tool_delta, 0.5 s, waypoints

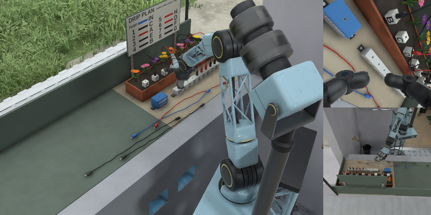R 95 1174 1625, -13 79 60, -3 -61 79, 22, tips 0 -24 158, 30 122 159, 0 22 160, -30 122 160. Camera 2276, 0 65 76, 100 0 0

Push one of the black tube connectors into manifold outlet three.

R401451521535505437499t500500500i500504497m500500500r500504496
